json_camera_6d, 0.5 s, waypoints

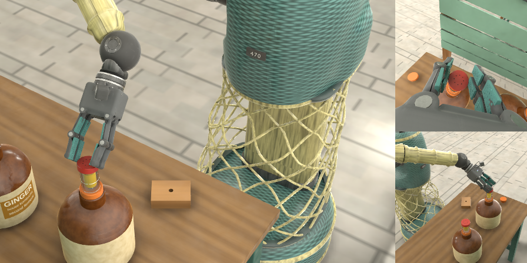R -228 50 1280, -29 95 -14, -93 -24 26, 45. Camera 1970, 2 -74 -67
{"arm": {"position": [-0.228, 0.050, 1.280], "rotation": [-0.214, -0.206, -0.955, -0.934, -0.243, 0.262], "gripper": 0.045}}

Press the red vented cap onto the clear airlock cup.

{"arm": {"position": [-0.229, 0.056, 1.281], "rotation": [-0.243, -0.107, -0.964, -0.934, -0.243, 0.263], "gripper": 0.035}}
